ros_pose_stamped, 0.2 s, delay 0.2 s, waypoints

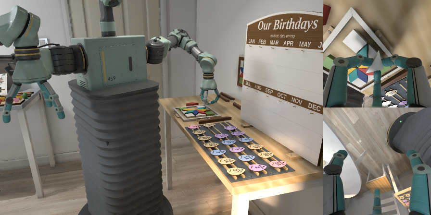R 276 -353 258, 0 0 -100, 0 100 0, 142, tips 0 -82 147, 71 41 147, -71 41 147. L 113 535 56, 3 0 -100, 56 83 2, 24, tips 0 20 132, 18 -10 133, -17 -9 132. Base. Camera 1009 -447 468, -77 56 -31, 59 80 -4
right_pose: {position: {x: 0.2755, y: -0.3525, z: 0.2583}, orientation: {x: 0.000, y: -1.000, z: 0.000, w: 0.001}}
right_gripper: {position: 0.1421}
right_thumb: {thumb_x: 0.0000, thumb_y: -0.0818, thumb_z: 0.1467}
right_index: {index_x: 0.0707, index_y: 0.0408, index_z: 0.1467}
right_middle: {middle_x: -0.0707, middle_y: 0.0408, middle_z: 0.1467}
left_pose: {position: {x: 0.1134, y: 0.5354, z: 0.0556}, orientation: {x: 0.294, y: 0.956, z: 0.006, w: 0.014}}
left_gripper: {position: 0.0240}
left_thumb: {thumb_x: 0.0000, thumb_y: 0.0205, thumb_z: 0.1321}
left_index: {index_x: 0.0178, index_y: -0.0097, index_z: 0.1325}
left_middle: {middle_x: -0.0170, middle_y: -0.0092, middle_z: 0.1322}
base: {forward: 0.0000, left: 0.0000, turn_left: 0.000}

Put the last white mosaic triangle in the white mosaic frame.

right_pose: {position: {x: 0.2753, y: -0.3522, z: 0.2580}, orientation: {x: 0.000, y: -1.000, z: 0.000, w: 0.001}}
left_pose: {position: {x: 0.0220, y: 0.5022, z: 0.0388}, orientation: {x: 0.443, y: 0.896, z: 0.003, w: 0.019}}
left_gripper: {position: 0.0207}
left_thumb: {thumb_x: 0.0000, thumb_y: 0.0198, thumb_z: 0.1317}
left_index: {index_x: 0.0159, index_y: -0.0092, index_z: 0.1312}
left_middle: {middle_x: -0.0152, middle_y: -0.0089, middle_z: 0.1312}
base: {forward: 0.0001, left: 0.0000, turn_left: -0.001}
